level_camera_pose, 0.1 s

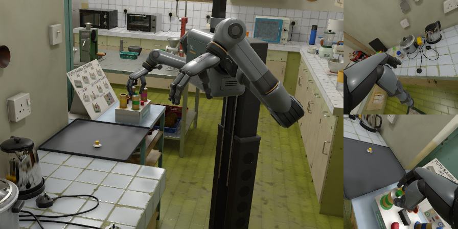R -165 610 2085, -4 100 -5, -92 -6 -38, 32, tips 17 22 123, 26 71 125, 6 71 124, -13 41 61. L 75 333 1118, 0 100 0, 92 0 38, 96, tips 17 13 122, 29 -106 123, 6 -107 125, -18 -107 121. Base. Camera 791, 2 33 94, 100 -5 0
R459652771496600495408494462032t500500500i500500500m500500500r500500500 L519583530500600500592500538096t500500500i500500500m500500500r500500500 B500500500

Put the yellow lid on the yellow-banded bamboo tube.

R459652771496600495408494462033i500501500m500501500r500499505
